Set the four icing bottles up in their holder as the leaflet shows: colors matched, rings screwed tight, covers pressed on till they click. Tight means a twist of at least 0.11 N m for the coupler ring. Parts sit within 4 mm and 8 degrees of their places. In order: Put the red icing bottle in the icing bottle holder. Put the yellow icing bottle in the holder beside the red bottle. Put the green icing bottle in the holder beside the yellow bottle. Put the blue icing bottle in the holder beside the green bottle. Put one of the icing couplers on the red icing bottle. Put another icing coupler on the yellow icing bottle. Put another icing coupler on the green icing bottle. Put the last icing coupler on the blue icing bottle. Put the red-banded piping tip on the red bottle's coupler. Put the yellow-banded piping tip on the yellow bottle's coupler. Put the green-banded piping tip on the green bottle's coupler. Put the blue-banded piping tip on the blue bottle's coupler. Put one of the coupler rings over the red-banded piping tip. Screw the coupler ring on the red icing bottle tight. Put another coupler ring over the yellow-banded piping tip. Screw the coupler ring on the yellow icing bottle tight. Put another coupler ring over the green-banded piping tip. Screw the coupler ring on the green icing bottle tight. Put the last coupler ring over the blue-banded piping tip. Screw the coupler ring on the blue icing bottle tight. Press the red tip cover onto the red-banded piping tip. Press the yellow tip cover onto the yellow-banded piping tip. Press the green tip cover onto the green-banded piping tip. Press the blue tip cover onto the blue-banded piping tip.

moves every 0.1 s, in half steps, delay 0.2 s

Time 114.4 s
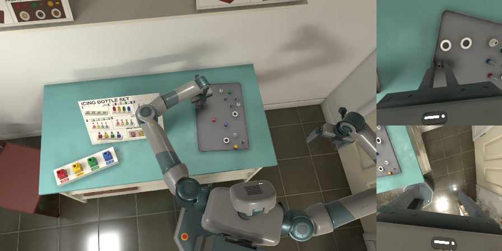C568 R674832362500600500596500472128e725791300 L532904446500600500592500539028e462832397

L499500498500500500472
hold
L499498498
hold
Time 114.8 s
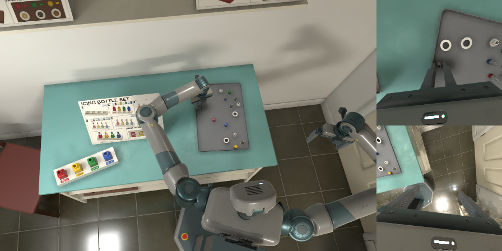C568 R674832362500600500596500472128e725791300 L532905446500600500592500539014e462832397

L500490497
L500474497
L492456486500498500500
L478440467
L458440439500494500500
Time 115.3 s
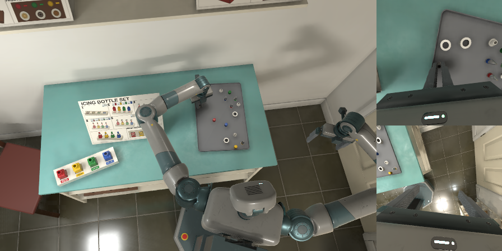C568 R674832362500600500596500472128e725791300 L532902445500600500592500539013e462831397

L440448415500492500500
L427464398498490501500
L419476391497488500500
L415482389497486500500
